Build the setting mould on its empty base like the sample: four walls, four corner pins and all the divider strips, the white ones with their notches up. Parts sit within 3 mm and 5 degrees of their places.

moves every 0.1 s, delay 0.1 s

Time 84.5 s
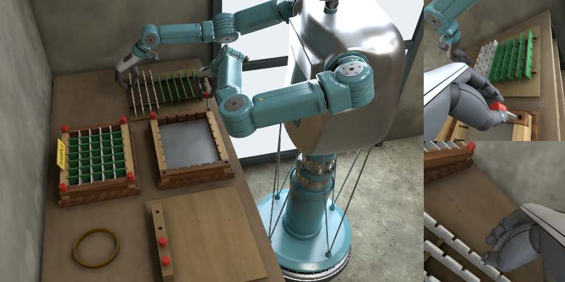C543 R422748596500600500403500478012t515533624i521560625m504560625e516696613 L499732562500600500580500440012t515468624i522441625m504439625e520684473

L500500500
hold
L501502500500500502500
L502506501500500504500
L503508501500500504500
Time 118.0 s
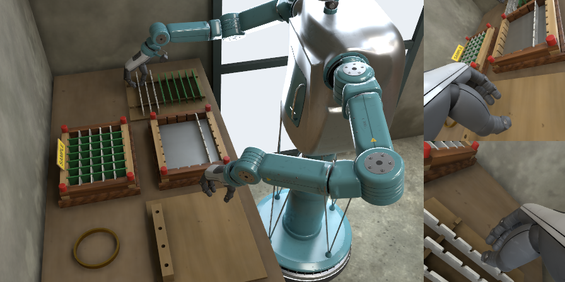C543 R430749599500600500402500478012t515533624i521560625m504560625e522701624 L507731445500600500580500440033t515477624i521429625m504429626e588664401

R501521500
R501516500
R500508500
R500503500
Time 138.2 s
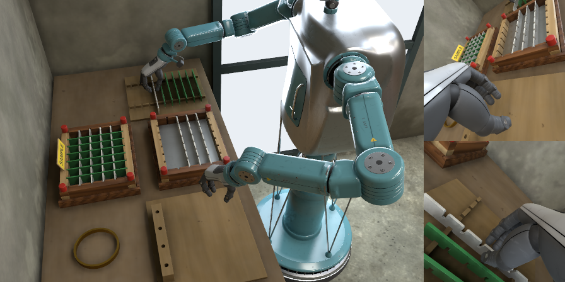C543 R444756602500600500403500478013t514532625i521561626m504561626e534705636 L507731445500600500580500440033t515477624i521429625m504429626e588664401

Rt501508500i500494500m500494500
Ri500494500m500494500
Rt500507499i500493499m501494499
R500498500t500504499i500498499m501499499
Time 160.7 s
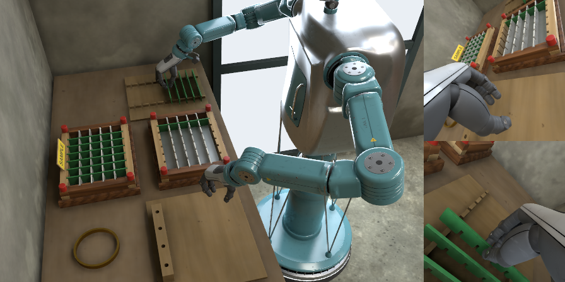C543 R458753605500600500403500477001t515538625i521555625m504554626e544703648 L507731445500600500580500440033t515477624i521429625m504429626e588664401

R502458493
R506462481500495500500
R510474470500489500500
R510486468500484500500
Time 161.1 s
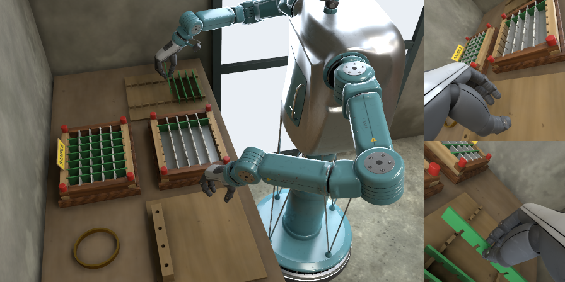C543 R460737598500600500405500470001t515538625i521555625m504554626e541698649 L507731445500600500580500440033t515477624i521429625m504429626e588664401

R508494472500482500500
R507499475500481500500
R507500476500481501500e493498496
R507500476500481501500
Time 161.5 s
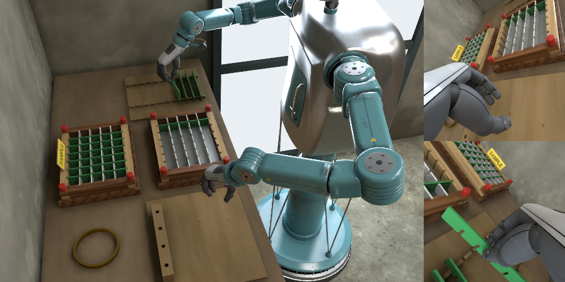C543 R463735588499600500414500448001t515538625i521555625m504554626e539698647 L507731445500600500580500440033t515477624i521429625m504429626e588664401

R507499476500481500500
R507500476500481500500
R507500477500481500500
R507500477500481500500
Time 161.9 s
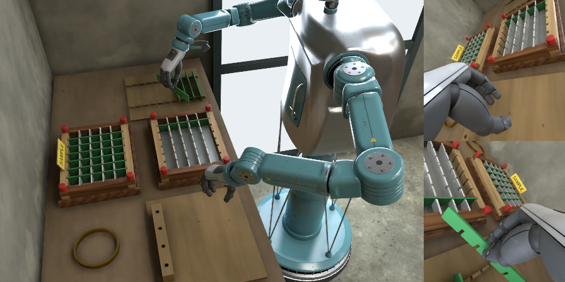C543 R466735578498600500432499427001t515538625i521555625m504554626e535698644 L507731445500600500580500440033t515477624i521429625m504429626e588664401

R507500476500481500500
R507501476500481501500
R507500476500481501500
R508500477500482500500
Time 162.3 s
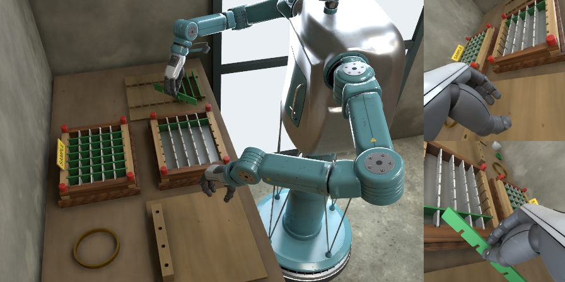C543 R470735567497600500458499409001t515538625i521555625m504554626e530699638 L507731445500600500580500440033t515477624i521429625m504429626e588664401

R508500476500482500500
R507500476500481500500
R507500476500481500500
R507499477500481501500
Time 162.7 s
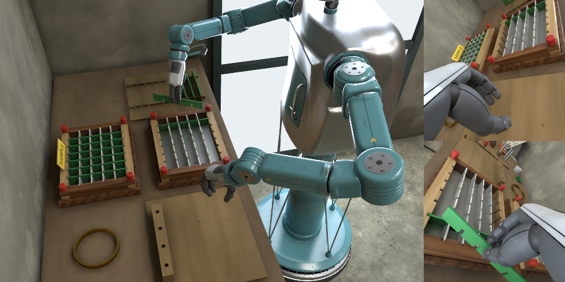C543 R473736558497600499481499402001t515538625i521555625m504554626e526699632 L507731445500600500580500440033t515477624i521429625m504429626e588664401

R507499477499481501500
R507500476499481500500
R508501475500482500500
R508502472500483501500
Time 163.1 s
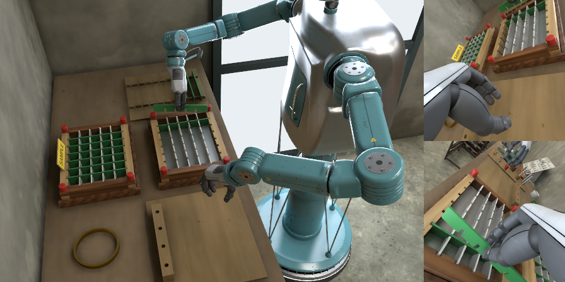C543 R476735548497600498509498400001t515538625i521555625m504554626e521699623 L507731445500600500580500440033t515477624i521429625m504429626e588664401

R509505470500486501500
R507511476500492500500
R505516485
R502512493500500500500
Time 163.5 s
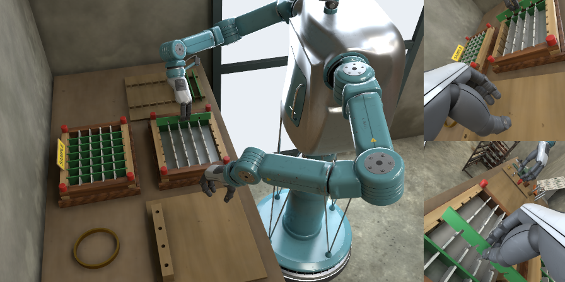C543 R479740536497600497526498403001t515538625i521555625m504554626e518700612 L507731445500600500580500440033t515477624i521429625m504429626e588664401

hold
R500500500
hold
hold
R500501501498498501500
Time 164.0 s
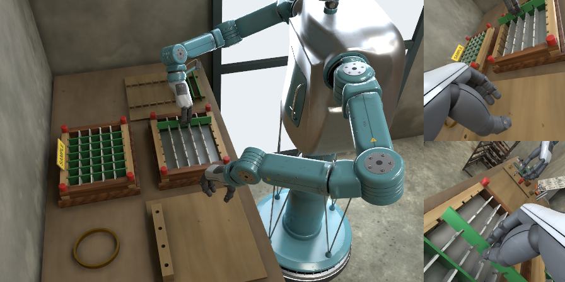C543 R479741536497600497525498403001t515538625i521555625m504554626e518701612 L507731445500600500580500440033t515477624i521429625m504429626e588664401

R500503502496497501500
R500506502496498501500
R501507501
R502505501
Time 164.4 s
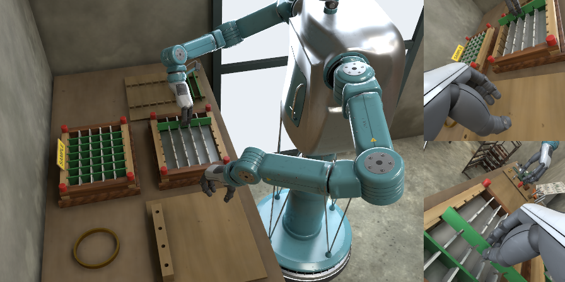C543 R479743536495600493528494404001t515538625i521555625m504554626e519702613 L507731445500600500580500440033t515477624i521429625m504429626e588664401

R502503501
R501504500501500498500
R500506500501500497500
R499509499501500497500
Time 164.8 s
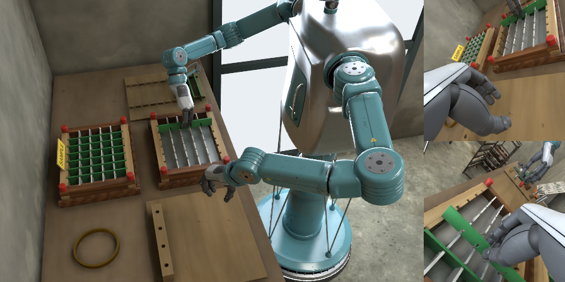C543 R480744536497600493528495404001t515538625i521555625m504554626e520703613 L507731445500600500580500440033t515477624i521429625m504429626e588664401

R499512499
R499513500500500499500
R499512501
R500509500
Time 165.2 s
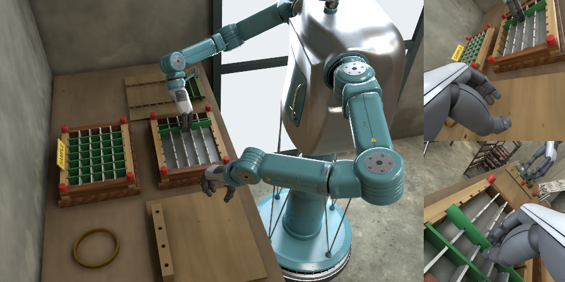C543 R480750536499600494528494404001t515538625i521555625m504554626e520704610 L507731445500600500580500440033t515477624i521429625m504429626e588664401

R500506500
R500503500
hold
hold
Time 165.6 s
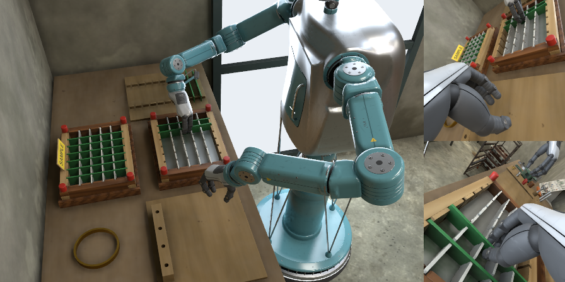C543 R480751536499600494528494404001t515538625i521555625m504554626e521705610 L507731445500600500580500440033t515477624i521429625m504429626e588664401

Rt501502499
Rt500501500i500499500m500499500
Rt500499500i500501500m500501500
Rt500499500i500502500m500502500
Rt500498500i500503500m500503500
Rt500497500i500503500m500503500
Rt500495500i500505500m500505500
Rt500497500i500505500
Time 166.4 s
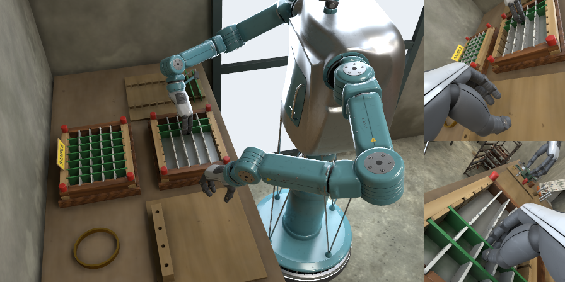C543 R480751536499600494528494404008t515535625i521558625m504558626e521705610 L507731445500600500580500440033t515477624i521429625m504429626e588664401

Ri500505500
hold
Rm500500499
R500499500
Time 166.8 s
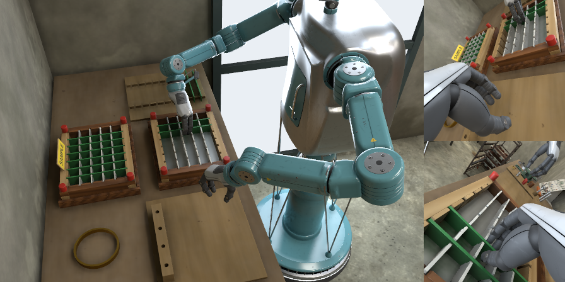C543 R479751536499600494528494404014t515533625i521563625m504561626e521705610 L507731445500600500580500440033t515477624i521429625m504429626e588664401

R500498500
Ri500499500
hold
hold
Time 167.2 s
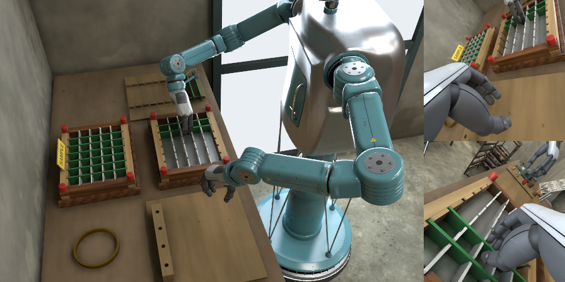C543 R480751536499600494528494404014t515533625i521563625m504561625e521705610 L507731445500600500580500440033t515477624i521429625m504429626e588664401

Ri500499500
R500494500
R500484500
R498474507500501500500i500499500
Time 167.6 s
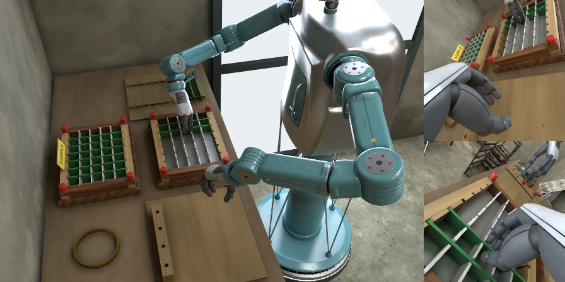C543 R480749536499600494528494404013t515533625i521562625m504561625e520704611 L507731445500600500580500440033t515477624i521429625m504429626e588664401

R496470519500503500500
R495475527501508500500i500499500e501489527
R495486529501514499500e507493530
R495495527500517499500
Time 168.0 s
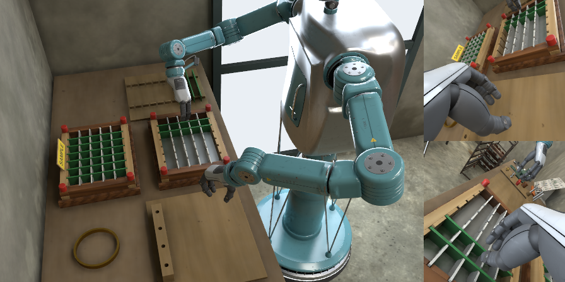C543 R478739543499600494522495403013t515533625i521561625m504561625e520701617 L507731445500600500580500440033t515477624i521429625m504429626e588664401

R495500524500518500500
R496501523501518500500
R495500523501519500500
R495500523501519499500
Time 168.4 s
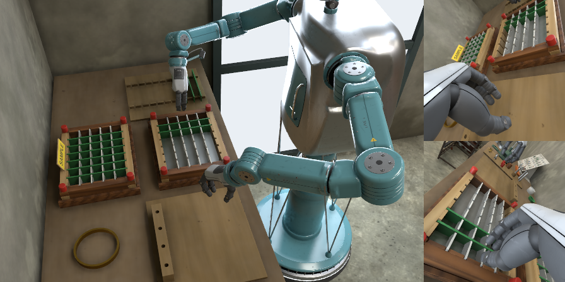C543 R476738555498600496493496400013t515533625i521561625m504561625e526700631 L507731445500600500580500440033t515477624i521429625m504429626e588664401

R496500523500518499500
R496500522500518500500
R496500522501518500500
R495500523501519499500
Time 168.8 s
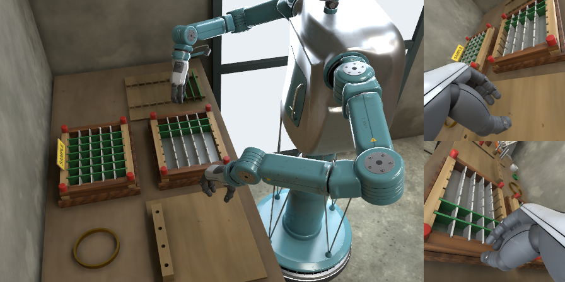C543 R474738564498600497467496406013t515533625i521561625m504561625e532700639 L507731445500600500580500440033t515477624i521429625m504429626e588664401

R495501523500519499500
R495501523500518500500
R496500523501518500500
R496500523501518499500
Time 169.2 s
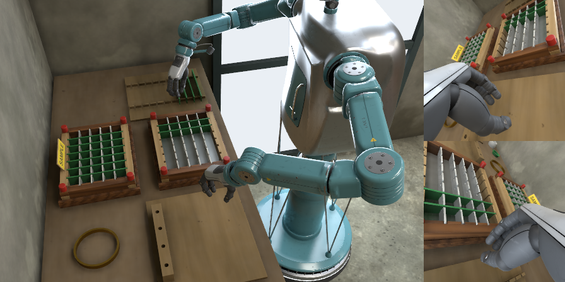C543 R472738573498600498445497416013t515533625i521561625m504561625e536699644 L507731445500600500580500440033t515477624i521429625m504429626e588664401

R496500522500519499500
R495500523500519500500
R495500523500518500500
R495500523501518499500
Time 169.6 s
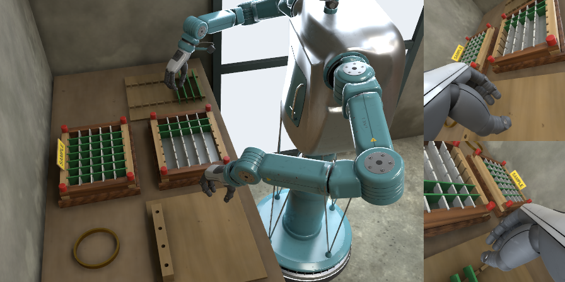C543 R470738583498600499424498434013t515533625i521561625m504561625e541698648 L507731445500600500580500440033t515477624i521429625m504429626e588664401

R496501522501518499500
R495501523500519499500
R495502524500519500500
R495506526500517500500
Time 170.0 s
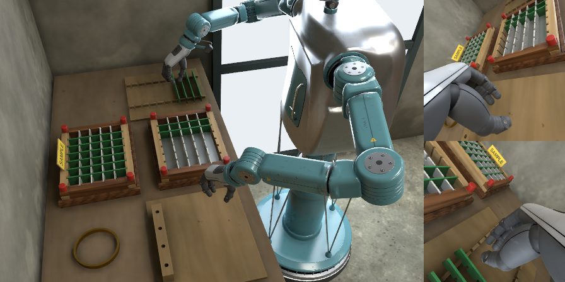C543 R468738592499600500410499457013t515533625i521561625m504561625e544697651 L507731445500600500580500440033t515477624i521429625m504429626e588664401

R494511531500514499500
R494518529500510499500
R496524520
R498520510
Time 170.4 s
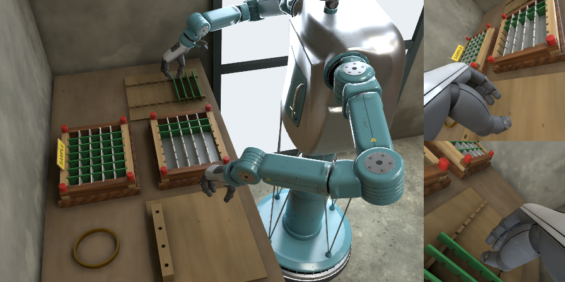C543 R466743604501600499403500477013t515533625i521561625m504561625e548697654 L507731445500600500580500440033t515477624i521429625m504429626e588664401

R500511503
hold
R500500500
hold
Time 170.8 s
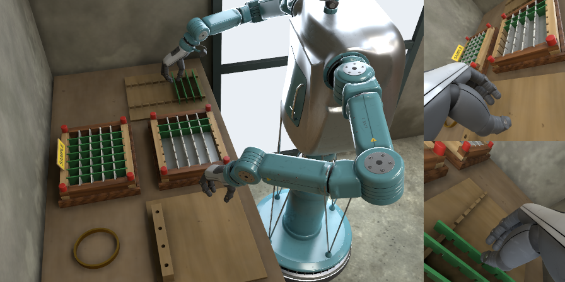C543 R465748607500600500403500478013t515533625i521561625m504561625e549698654 L507731445500600500580500440033t515477624i521429625m504429626e588664401

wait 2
R500510500e500501500
R500519500501500501500e501504498
R500521500
R500516500
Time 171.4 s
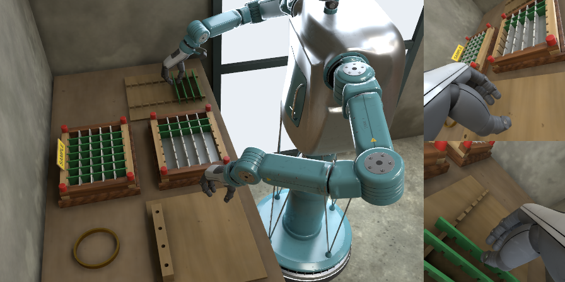C543 R465752607500600500403500478013t515533625i521561625m504561625e549699653 L507731445500600500580500440033t515477624i521429625m504429626e588664401

R500509500
hold
hold
Rt500504499i500498500m500498500
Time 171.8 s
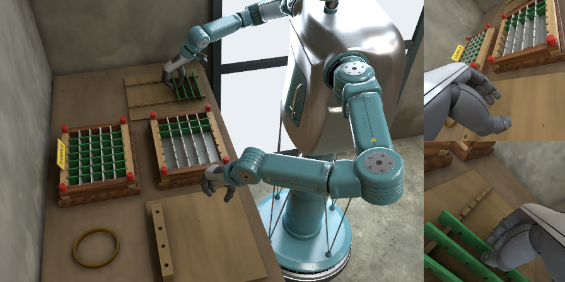C543 R465756607499600501403500478013t515533625i521561625m504561625e549701652 L507731445500600500580500440033t515477624i521429625m504429626e588664401

Rt500506499i500496500m500496500
Rt500505500i500496500m500496500
Rt500504500i500495500m500496500
Rt500503500i500495500m500496500
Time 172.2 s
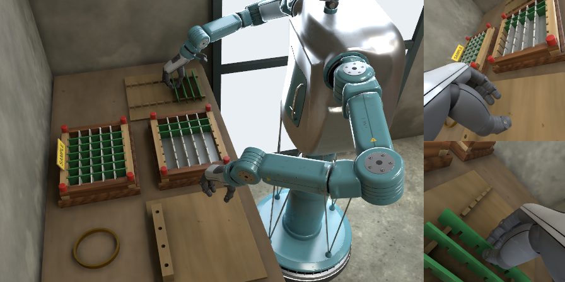C543 R465756607499600501403500478003t515538624i521557625m504556625e549701652 L507731445500600500580500440033t515477624i521429625m504429626e588664401

Rt500499500i500495500m500496500
Rt500501500i500499500m500500499
Rt500502499i500500499m500501500
R500499500t500504499
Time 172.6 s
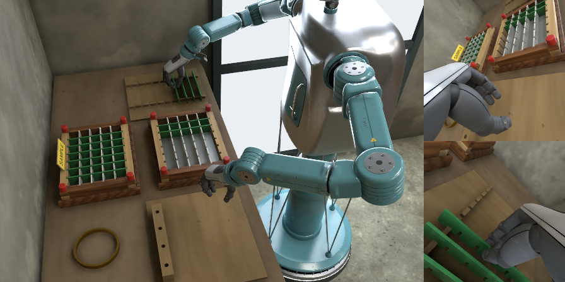C543 R465756607499600501403500478002t515537625i521554626m504555625e549701652 L507731445500600500580500440033t515477624i521429625m504429626e588664401

R500490500i500499499m500499500
R500477499
R500464496i500498500
R501458491500499500500
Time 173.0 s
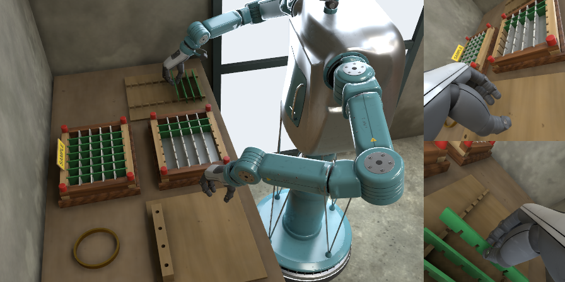C543 R465747606499600501403499478002t515538624i521555625m504555625e549698654 L507731445500600500580500440033t515477624i521429625m504429626e588664401

R504463479500495500500
R507474466500489500500
R508486464500485500500
R506494468500482500500
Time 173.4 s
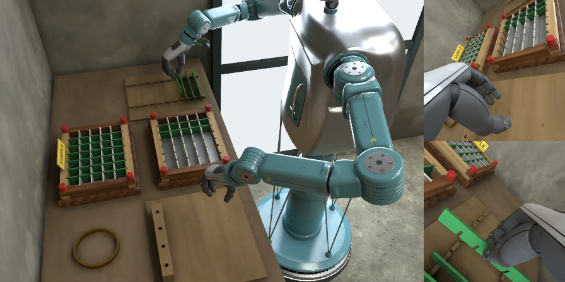C543 R468736595499600501406499465002t515538624i521555626m504555625e544696652 L507731445500600500580500440033t515477624i521429625m504429626e588664401

R505499471500481500500
R505501472500480500500
R506500472500481500500
R506500472500481500500
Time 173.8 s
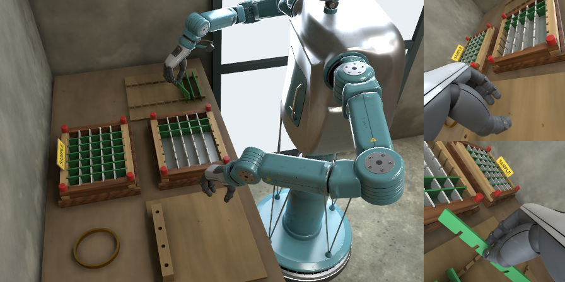C543 R470736583499600501420499440002t515538624i521555626m504555625e540698648 L507731445500600500580500440033t515477624i521429625m504429626e588664401

R505500473500481500500
R505500473500481500500
R506500473500481501500
R506500472500481501500
